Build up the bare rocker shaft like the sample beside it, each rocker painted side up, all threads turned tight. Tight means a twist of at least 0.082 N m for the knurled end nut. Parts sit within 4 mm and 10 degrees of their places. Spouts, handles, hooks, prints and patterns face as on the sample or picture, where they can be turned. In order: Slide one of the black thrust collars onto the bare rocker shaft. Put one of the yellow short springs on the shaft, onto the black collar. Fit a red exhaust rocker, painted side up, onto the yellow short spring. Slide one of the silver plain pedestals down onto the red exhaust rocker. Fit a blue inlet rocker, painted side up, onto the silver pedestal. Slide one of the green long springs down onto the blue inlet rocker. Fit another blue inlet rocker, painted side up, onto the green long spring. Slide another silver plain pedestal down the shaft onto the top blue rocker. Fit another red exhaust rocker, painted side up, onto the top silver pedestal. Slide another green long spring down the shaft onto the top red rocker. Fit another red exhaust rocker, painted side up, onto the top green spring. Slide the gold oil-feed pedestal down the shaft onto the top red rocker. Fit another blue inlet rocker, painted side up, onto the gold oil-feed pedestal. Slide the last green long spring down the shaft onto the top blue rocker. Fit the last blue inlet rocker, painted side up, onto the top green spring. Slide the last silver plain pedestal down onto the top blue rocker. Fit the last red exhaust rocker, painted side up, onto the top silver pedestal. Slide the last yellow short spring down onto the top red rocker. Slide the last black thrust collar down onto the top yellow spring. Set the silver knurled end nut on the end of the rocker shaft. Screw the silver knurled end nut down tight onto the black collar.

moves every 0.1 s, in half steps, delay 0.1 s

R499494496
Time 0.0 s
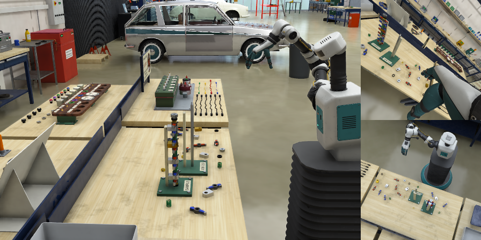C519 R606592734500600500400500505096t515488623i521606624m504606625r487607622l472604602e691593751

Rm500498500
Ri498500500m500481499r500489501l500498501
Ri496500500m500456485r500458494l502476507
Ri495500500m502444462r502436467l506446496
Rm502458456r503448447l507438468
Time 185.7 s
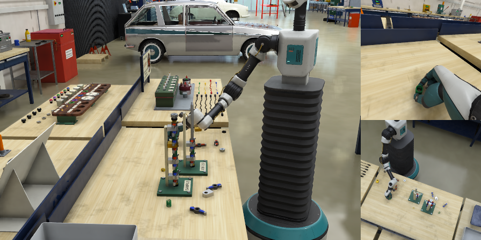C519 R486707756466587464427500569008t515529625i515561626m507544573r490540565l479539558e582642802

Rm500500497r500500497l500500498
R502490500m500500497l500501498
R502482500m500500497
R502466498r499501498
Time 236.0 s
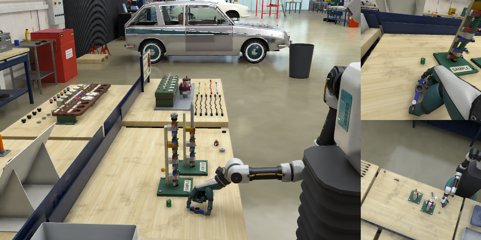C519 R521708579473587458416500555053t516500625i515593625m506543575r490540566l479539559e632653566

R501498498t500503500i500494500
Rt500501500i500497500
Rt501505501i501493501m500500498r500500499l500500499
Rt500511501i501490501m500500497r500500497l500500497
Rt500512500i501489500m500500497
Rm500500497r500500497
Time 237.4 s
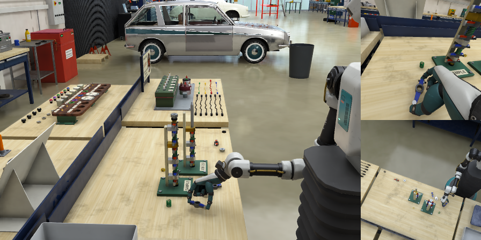C519 R521699580473587459417500555049t515502624i515588625m506543566r490540558l479540553e633653567

R510406563500520500500t501511501m500501498r500501499l500501499
R512404576500526500500
R511408582500528500500
R511412586500528500500m500501499r499501499l500501499
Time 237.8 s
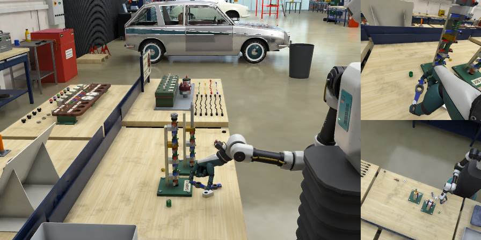C519 R523682591468587462424500565049t515502625i515588625m507544563r490542557l478541552e636651576

R511414586500528500500
R513416587500530500500
R512416589500532500500
R512420589500532500500
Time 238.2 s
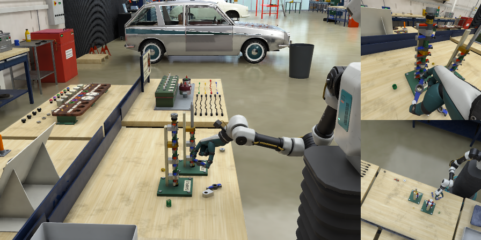C519 R525666609461587469438500579050t515502625i515588625m507545562r490542556l478542551e637645593

R511418591500530500500
R511420591500530500500
R510418593502532501500
R508420592502532501500
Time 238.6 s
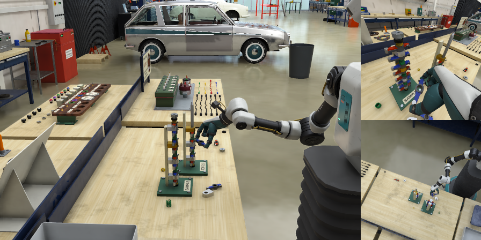C519 R527651627455587478456501590050t515502625i515588625m507545562r490542556l478542551e637633610

R508422592501532498500
R505422592501532498500
R502422595501532498500
R497428590500530500500
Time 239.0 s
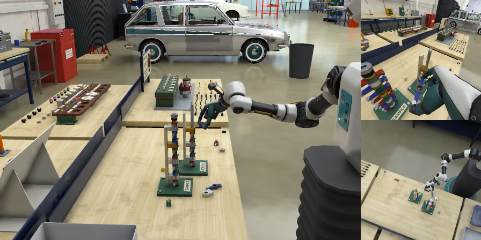C519 R528636646452587488476500597050t515502625i515588625m507545562r490542556l478542551e635620622

R494434584500528500500
R491442573502526501500
R487452564502522501500
R484462553502518501500
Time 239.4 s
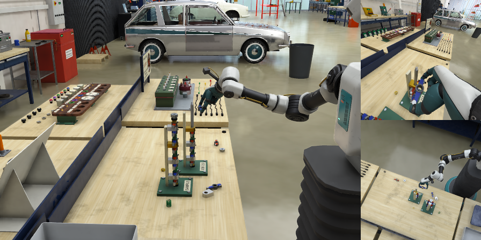C519 R527624663450587497495501600050t515502625i515588625m507545562r490542556l478542551e626615623

R484470541501514498500
R486478529501510498500
R492484518500508500500
R497490510
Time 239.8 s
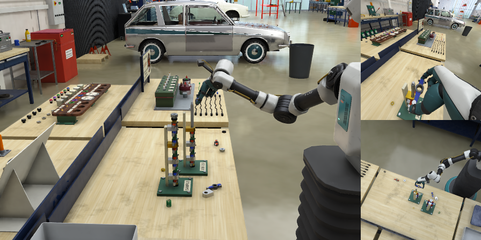C519 R524619673451587502505501600050t515502625i515588625m507545562r490542556l478542551e613615619

R501492503502502501500
hold
hold
hold
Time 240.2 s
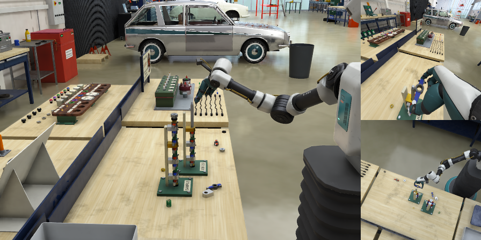C519 R523618675451587503507500600050t515502625i515588625m507545562r490542556l478542551e611614619

R502496497
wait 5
R504494497
hold
hold
hold
R493496501
